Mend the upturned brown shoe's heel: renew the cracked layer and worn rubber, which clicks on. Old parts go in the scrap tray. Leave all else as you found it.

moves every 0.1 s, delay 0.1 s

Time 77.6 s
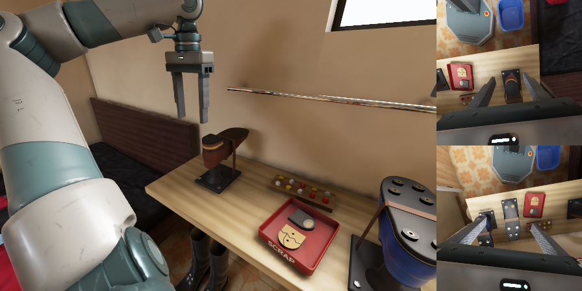C526 R591511304500600500441500581128e576466223 L482539377500600500420500559078e409496342 E554526

done
